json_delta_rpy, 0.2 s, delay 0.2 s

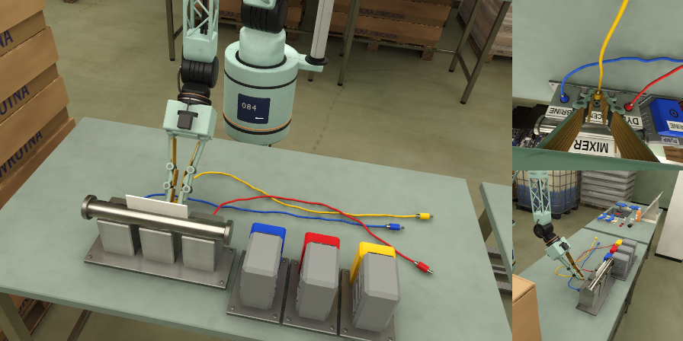R 788 -88 85, 71 0 -71, 0 100 0, 16. Camera 1548 204 866, -76 -9 -65, -18 98 7

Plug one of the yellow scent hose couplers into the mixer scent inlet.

{"arm": {"position": {"x": 13.6, "y": 0.5, "z": 0.7}, "grip": 0.00}}
